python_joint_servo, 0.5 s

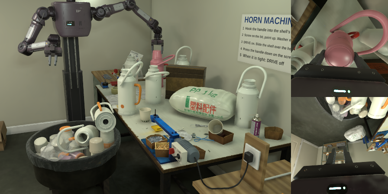R joints 2 33 -34 124 55 -76 5, 502 -246 383, 67 -23 -71, 31 95 -2, 24. L joints 19 110 -93 62 -23 44 16, 72 789 343, -1 0 -100, 83 56 -1, 90. Torso joints 920. Base. Camera 2393 -492 712, -85 43 -30, 44 90 0
right.servo_j([0.027, 0.575, -0.590, 2.161, 0.962, -1.335, 0.082])
right.gripper.move(0.024)
left.servo_j([0.328, 1.914, -1.621, 1.087, -0.408, 0.775, 0.285])
left.gripper.move(0.090)
torso.move(0.920)
base.move(0.000, 0.000, 0.000)

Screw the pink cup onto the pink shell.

right.servo_j([0.033, 0.579, -0.596, 2.160, 0.966, -1.338, 0.084])
left.servo_j([0.071, 1.917, -1.573, 1.114, -0.101, 0.793, -0.403])
left.gripper.move(0.087)
